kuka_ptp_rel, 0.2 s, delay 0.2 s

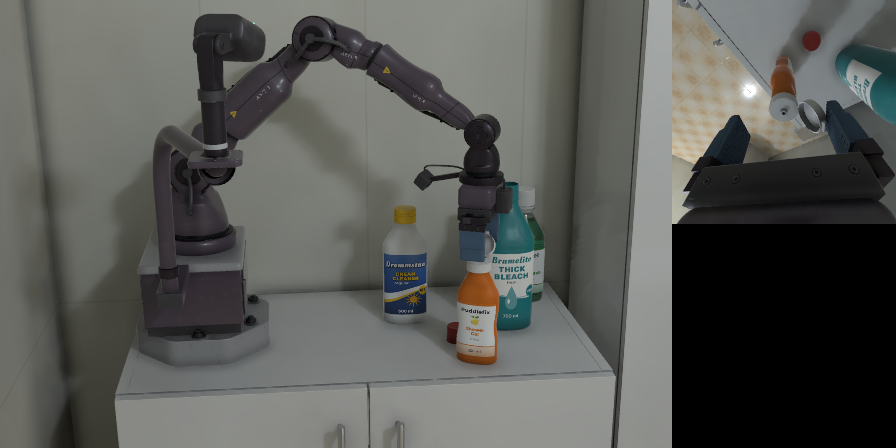R joints 9 41 -13 83 10 58 0, 460 -142 205, 0 0 -100, 40 91 0, 94. Camera 148 -1629 716, 5 95 -30, 100 -6 -2

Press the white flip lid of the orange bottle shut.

PTP_REL {A1 0.59, A2 -0.45, A3 -0.11, A4 -0.16, A5 -0.06, A6 0.62, A7 -0.63}
GRIP(73.8)
